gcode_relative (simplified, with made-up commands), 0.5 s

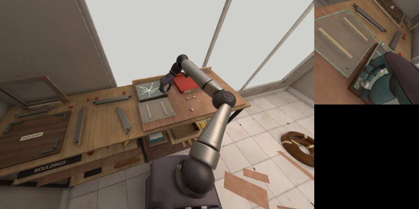R 601 56 68, 0 0 -100, -39 92 0, 18, tips 15 30 124, 24 62 125, 5 63 125, -10 43 56, -22 42 51. Base. Camera 20 149 613, 64 -3 -77, -5 -100 0

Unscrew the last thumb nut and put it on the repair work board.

G91 G1 X-1.9 Y-0.1 Z1.7 A-0.5 B-0.1 C-56.2 S33.0
M100 (thumb) -0.1 -5.1 0.1
M100 (index) 0.1 5.8 -0.1
M100 (middle) 1.0 5.5 -0.1
M100 (ring) 1.3 -4.1 8.7
M100 (little) 0.7 -2.3 7.5
